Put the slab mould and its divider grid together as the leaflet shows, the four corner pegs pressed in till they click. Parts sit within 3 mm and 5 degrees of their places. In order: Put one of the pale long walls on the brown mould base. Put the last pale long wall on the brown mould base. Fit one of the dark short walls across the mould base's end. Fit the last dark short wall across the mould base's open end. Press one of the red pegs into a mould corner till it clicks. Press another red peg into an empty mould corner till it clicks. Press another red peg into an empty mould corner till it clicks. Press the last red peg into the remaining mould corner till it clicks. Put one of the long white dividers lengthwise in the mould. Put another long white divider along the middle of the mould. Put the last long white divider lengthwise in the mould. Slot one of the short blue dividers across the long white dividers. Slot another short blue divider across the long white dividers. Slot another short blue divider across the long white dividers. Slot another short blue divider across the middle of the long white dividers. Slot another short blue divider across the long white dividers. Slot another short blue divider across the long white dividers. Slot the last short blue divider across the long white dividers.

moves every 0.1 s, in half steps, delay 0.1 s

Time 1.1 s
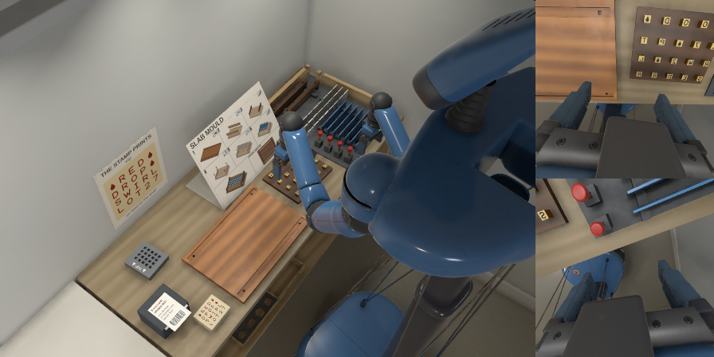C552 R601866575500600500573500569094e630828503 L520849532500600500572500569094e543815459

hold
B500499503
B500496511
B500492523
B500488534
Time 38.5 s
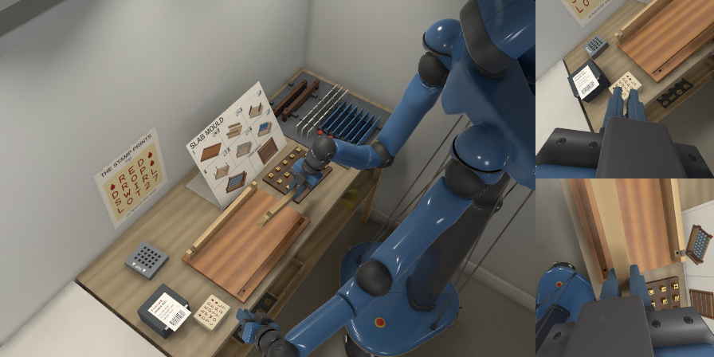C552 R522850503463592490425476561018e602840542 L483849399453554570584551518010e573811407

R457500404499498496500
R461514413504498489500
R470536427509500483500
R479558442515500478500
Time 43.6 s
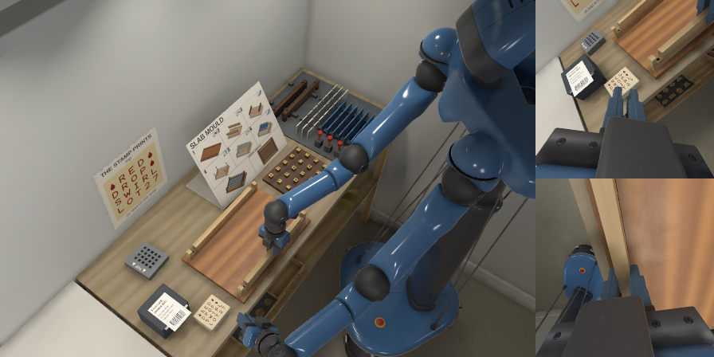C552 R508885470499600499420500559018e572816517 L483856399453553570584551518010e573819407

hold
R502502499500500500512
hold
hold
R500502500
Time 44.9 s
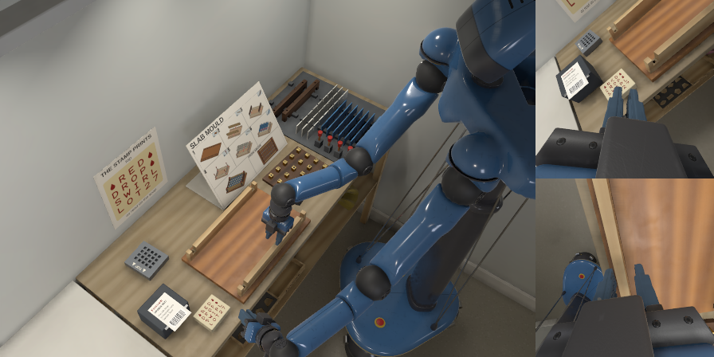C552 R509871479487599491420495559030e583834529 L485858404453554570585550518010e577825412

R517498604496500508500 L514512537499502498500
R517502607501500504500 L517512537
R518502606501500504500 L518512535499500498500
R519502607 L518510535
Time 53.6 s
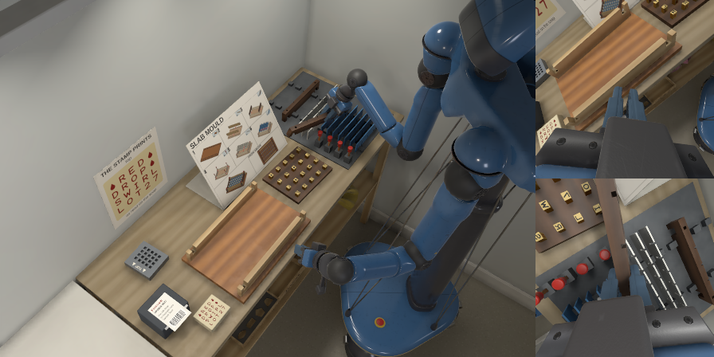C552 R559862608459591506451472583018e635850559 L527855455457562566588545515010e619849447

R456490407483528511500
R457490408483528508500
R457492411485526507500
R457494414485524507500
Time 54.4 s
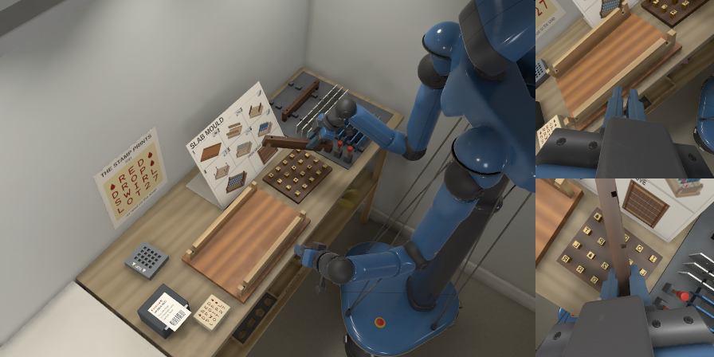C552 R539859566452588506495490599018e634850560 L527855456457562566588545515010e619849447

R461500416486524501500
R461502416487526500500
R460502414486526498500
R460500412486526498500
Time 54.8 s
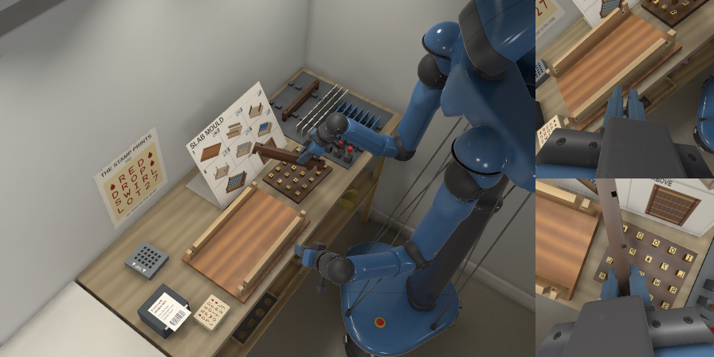C552 R530859548454588507515500599018e622849557 L527855455457562566588545515010e619849447

R462502410488526497500
R462502410489526496500
R462506410491528492500
R463508412493528488500
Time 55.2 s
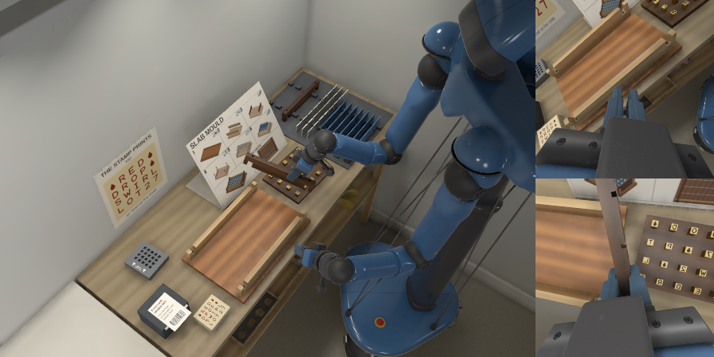C552 R521860528459591509536508593018e607845549 L527855455457562566588545515010e619849447

R467512421498524481500
R475516433504522473500
R482518445507518474500
R486520457508514478500
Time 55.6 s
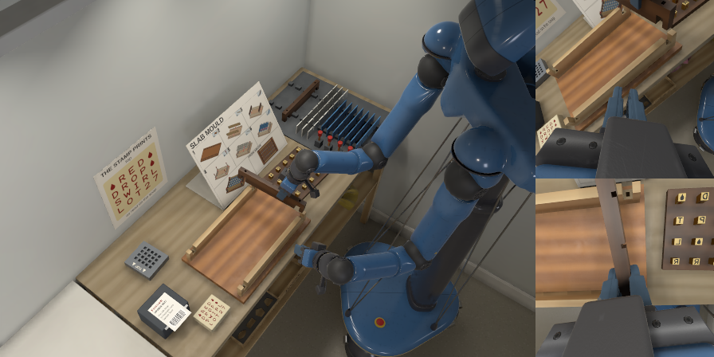C552 R514864511477596516554499584018e591836537 L527855455457562566588545515010e619849447

R493516472506510485500
R497510484504506492500
R499504493
hold
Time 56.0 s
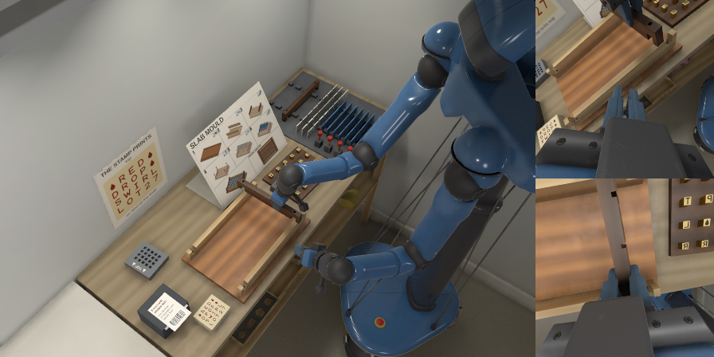C552 R512868505488597521559490580018e586831532 L527855455457562566588545515010e619849447

R500498500
hold
hold
hold
B501501500
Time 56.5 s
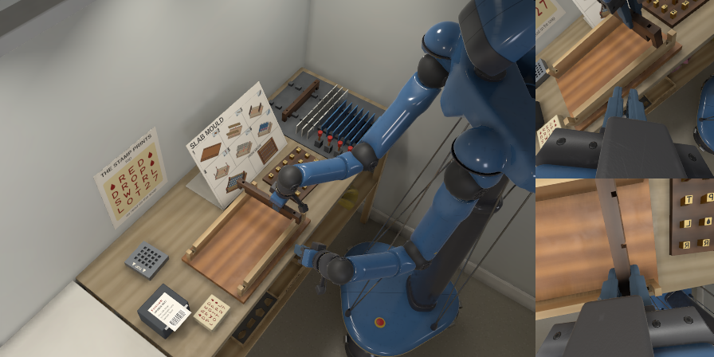C552 R512868505488597521559490580018e586831532 L527855455457562566588545515010e619849447

B505507500
B511515500
B516524500
B521531500
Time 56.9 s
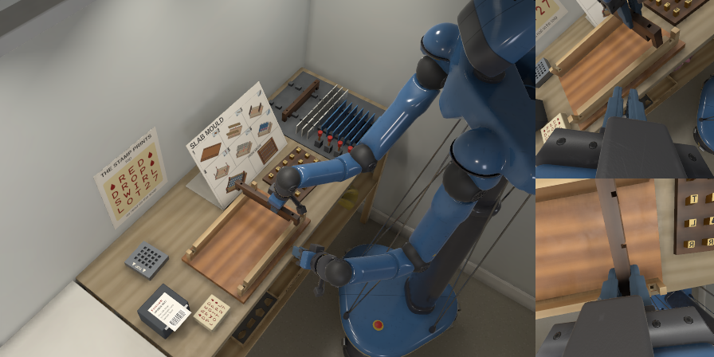C552 R508867500488597520559491580018e581831526 L523854450457562566588545515010e615849441

B526538500
B530543500
B532546500
B533547500
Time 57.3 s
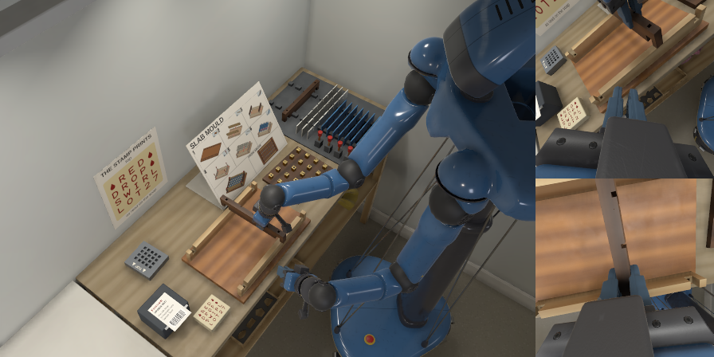C552 R494868481488597521559490580018e568831508 L509855431457562566588545515010e602849423

B533547501
B532546501
B531544500
B528540500
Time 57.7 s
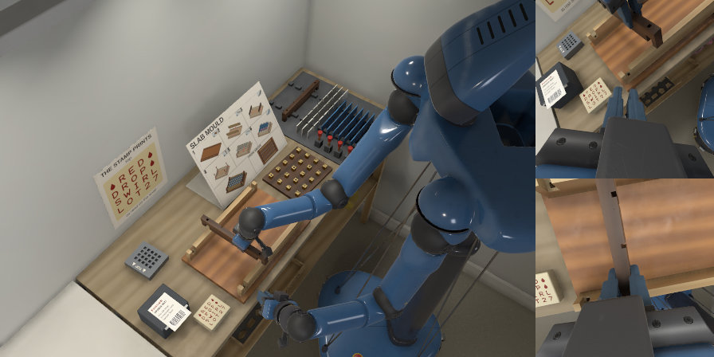C552 R479868460488597521559490580018e553831488 L494855410457562566588545515010e587849403

B524534500
B518527500
B513519500
B508511500
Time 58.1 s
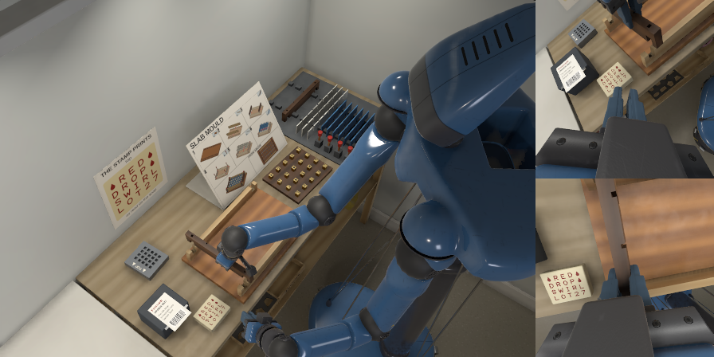C552 R470868448488597521559490580018e544831475 L485855398457562566588544515010e578849390

hold
hold
hold
hold
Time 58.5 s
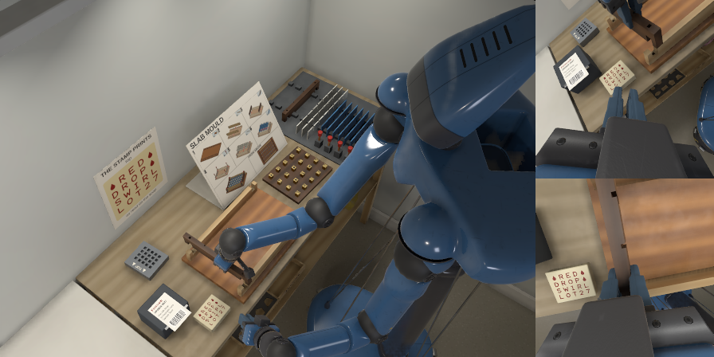C552 R470867448488597521559490580018e543831474 L485855398457562566588545515010e577849390

hold
hold
hold
hold
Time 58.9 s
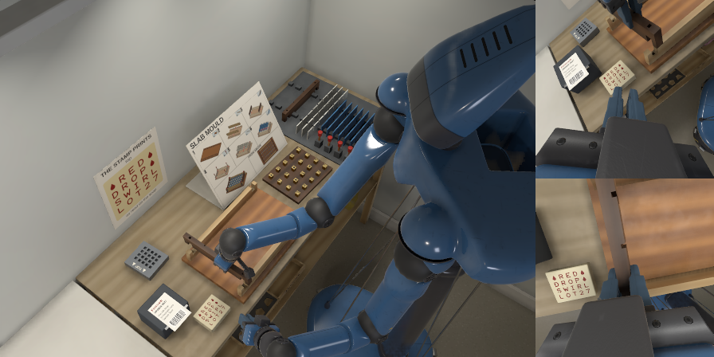C552 R470868447488597521559490580018e543831474 L485855397457562566588545515010e577849389

hold
R503504503
R503512503
R501516502
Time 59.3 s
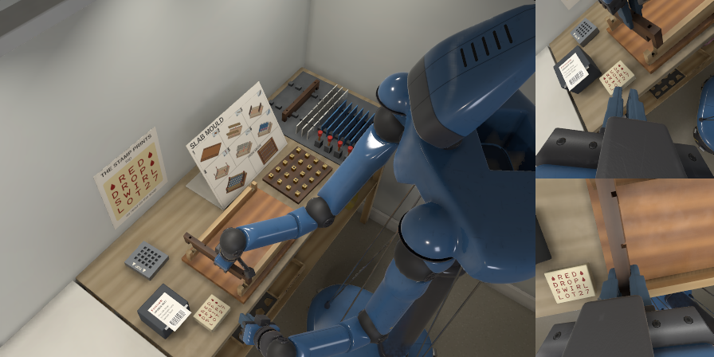C552 R470869448488597521559490580018e544832475 L485855398457562566588545515010e577849390

R500512500
R500508500
hold
R501500502
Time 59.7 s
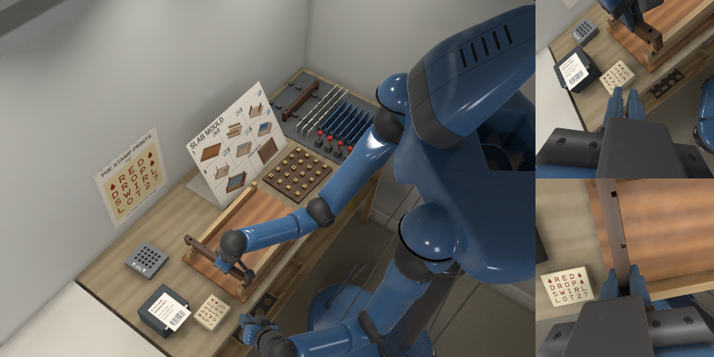C552 R470871448488597521559490580018e544832475 L485855397457562566588545515010e577849390

hold
hold
hold
R502502499
R500504497
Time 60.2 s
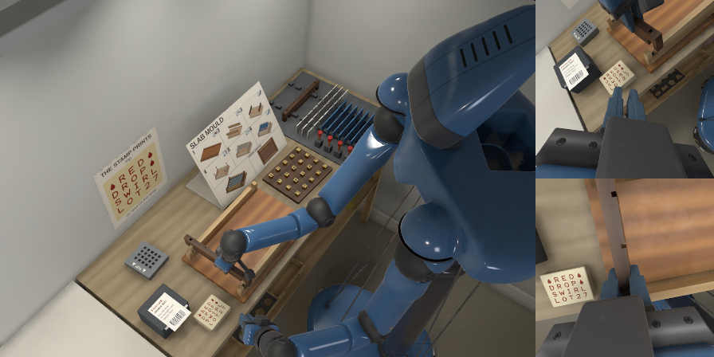C552 R470872448488597521559490580018e544832475 L485855397457562566588545515010e577849390

R499506498
R500504500
R500504500
R500506500
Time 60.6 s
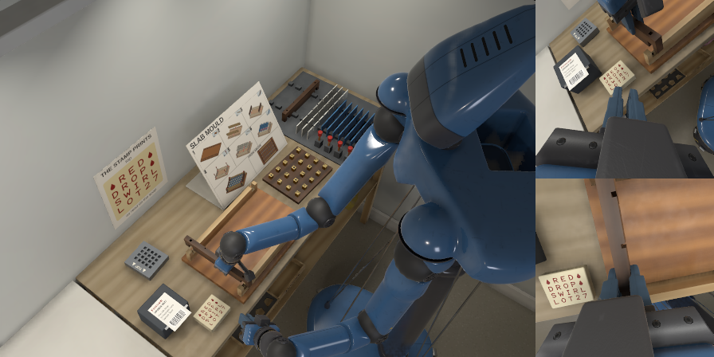C552 R470873448488597521559490580018e544832475 L485855397457562566588545515010e577849390

R500506500
R503504500
hold
R500500500
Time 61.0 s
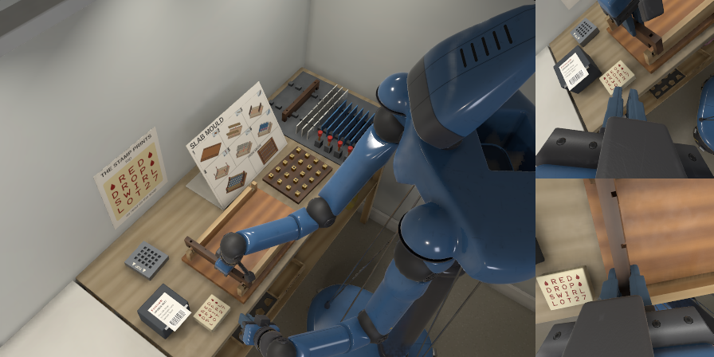C552 R470874448488597521559490580018e545833475 L485855397457562566588545515010e577849390

hold
hold
R500506500
R500514500
R501516502
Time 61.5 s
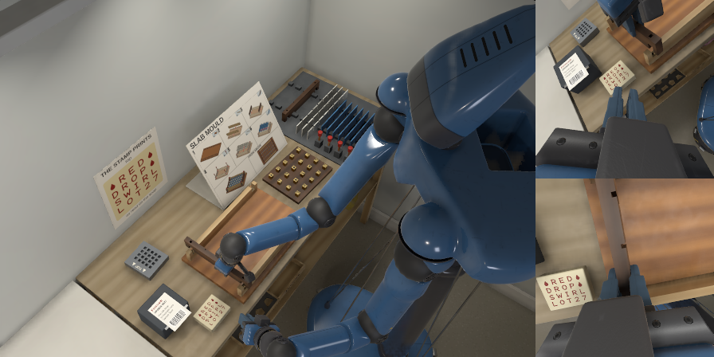C552 R470876448488597521559490580018e545833475 L485855397457562566588545515010e577849390

R501512502
R500508500
R500506500
R500506497
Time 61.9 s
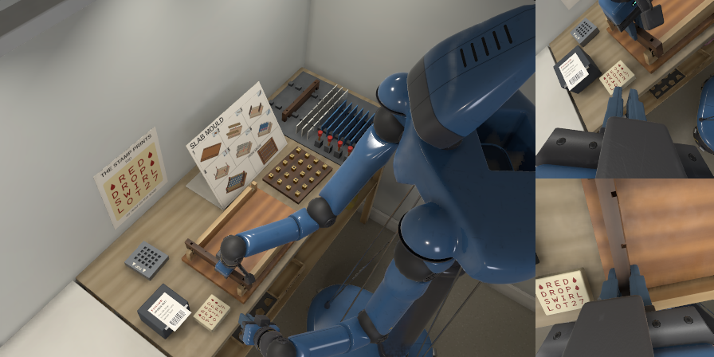C552 R470878448488597521559490580018e545833476 L485855397457562566588545515010e577849390

hold
R499500498
R497500497
R497502497500500503500
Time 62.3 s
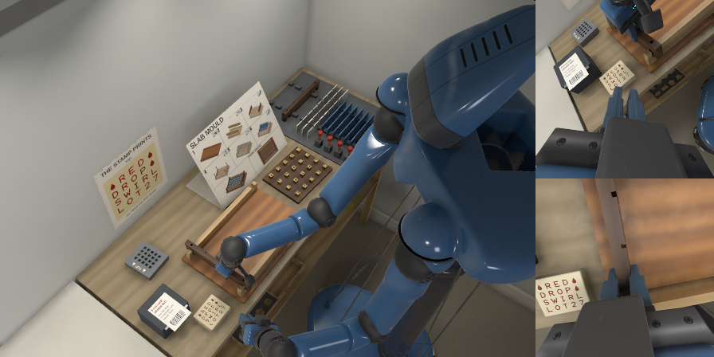C552 R470879447488597521559490580018e545833475 L485855397457562566588545515010e577849390

R497502497498500504500
R499502498494500505500
R500500500489498506500
R501504502491498508500
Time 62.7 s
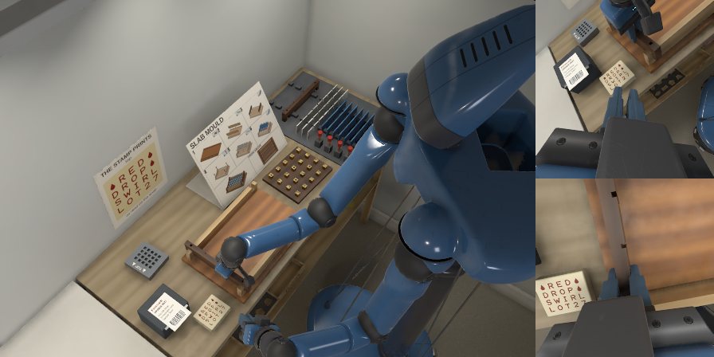C552 R469880447485597517559494580018e547834477 L485855397457562566588545515010e577849390

R501506502492500506500
R501502502495500504500
hold
hold
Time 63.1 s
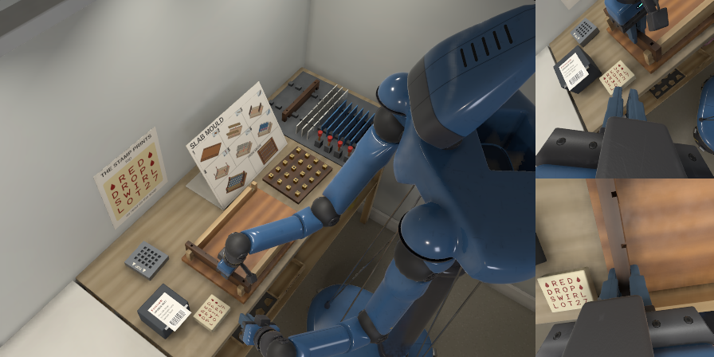C552 R469881447482598512559501581018e549836479 L485855397457562566588545515010e577849390

hold
R500512500
R500524500
R500520500
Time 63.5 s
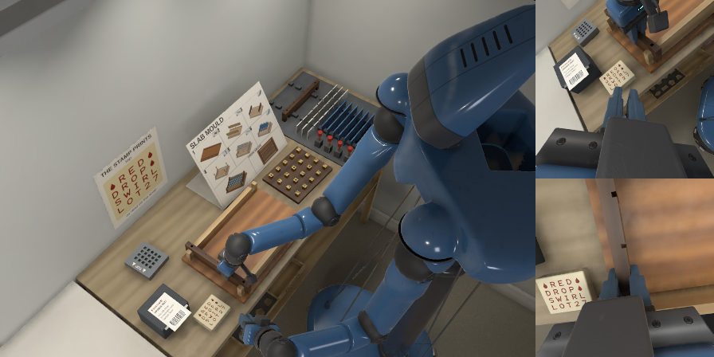C552 R469883447482598513559501581018e549836479 L485855397457562566588545515010e577849390

R502510499
R502502499501498502500
hold
R501500502
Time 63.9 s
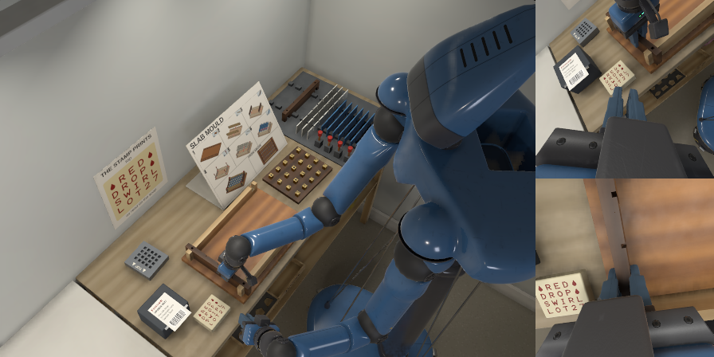C552 R469885447482597513559500581018e549836479 L485855397457562566588545515010e577849390

hold
R501502502500500500512
hold
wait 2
R500500500
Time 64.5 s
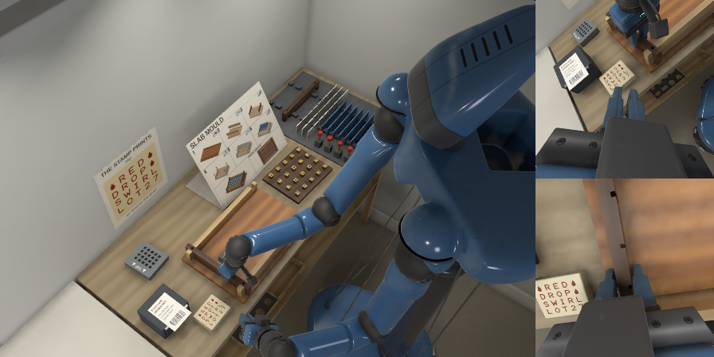C552 R470885447482597513559500581030e549836479 L485855397457562566588545515010e577849390

hold
R500494500
R500474500
R501452504500500503500
R505440519498504507500
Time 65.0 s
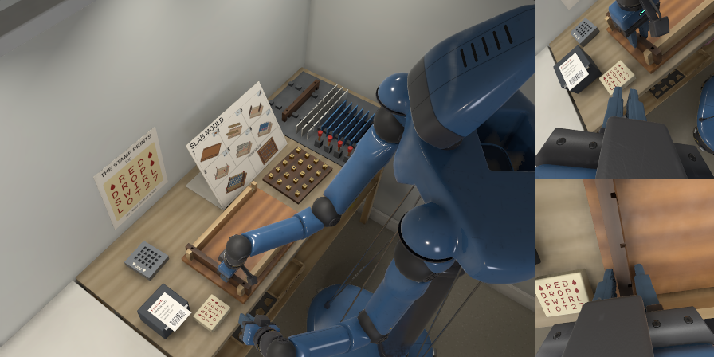C552 R470881447481597513559501581030e549836479 L485855397457562566588545515010e577849390

R511440540495510509500
R520458566495514509500
R526478590495520509500
R530492602498522507500
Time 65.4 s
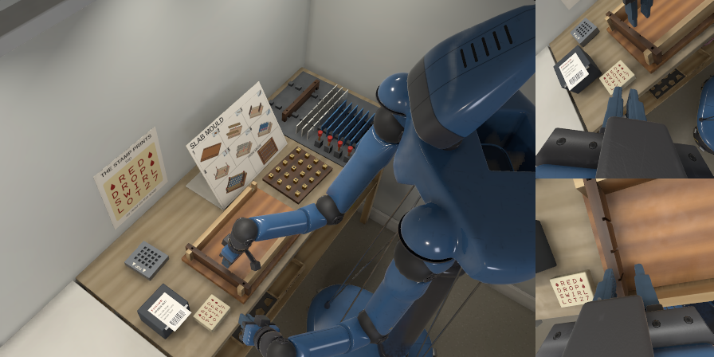C552 R473870458475596511565508576030e557842486 L485855397457562566588545515010e577849390

R534496603500522503500
R533496602500522500500
R533498602502524499500
R531498603502524499500
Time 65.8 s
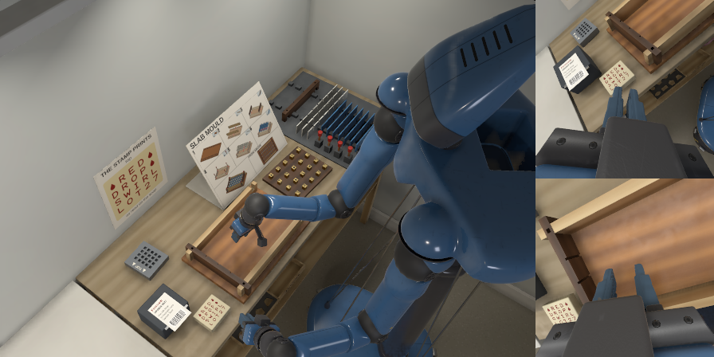C552 R480869481475596514577511563030e566846495 L485855398457562566588545515010e577849390

R533496602502522499500
R533496602502522499500
R533498602502522499500
R533498602502522499500
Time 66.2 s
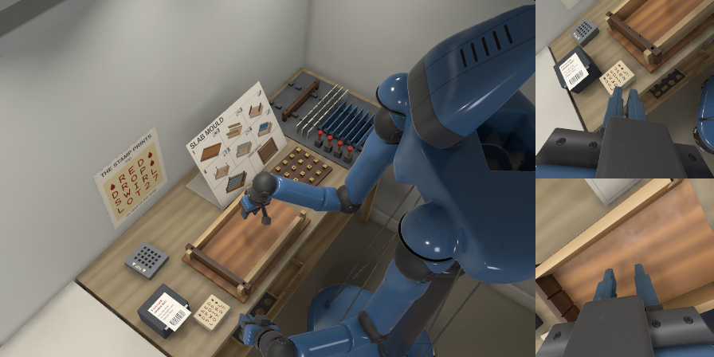C552 R488868504478596518587510549030e573848501 L485855397457562566588545515010e577849389

R533496602503524500500
R533496602503524500500
R531496603502522499500
R533496605502522499500
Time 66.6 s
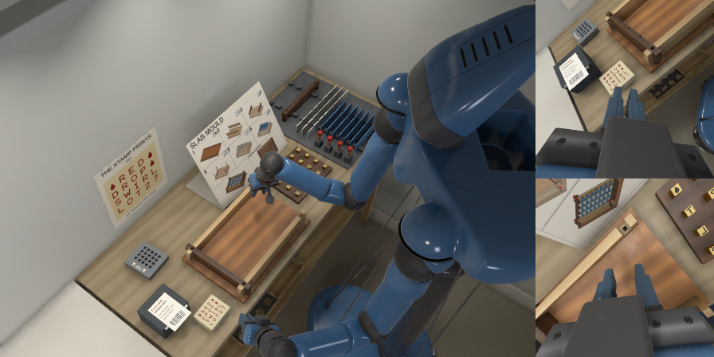C552 R496868526482596522594510533030e576849505 L485855397457562566588545515010e577849390

R533496602502522499500
R533498602502522499500
R531498603503524500500
R531496603503524500500
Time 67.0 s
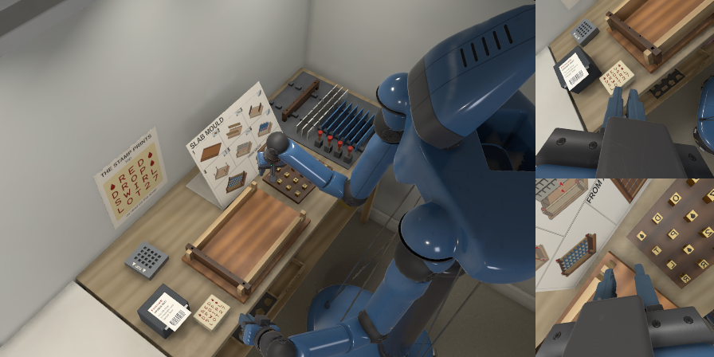C552 R503867549486596525598509517030e577848509 L485855397457562566588545515010e577849390

R531496603502522499500
R531496603502522499500
R531496603502522499500
R530496604502522499500
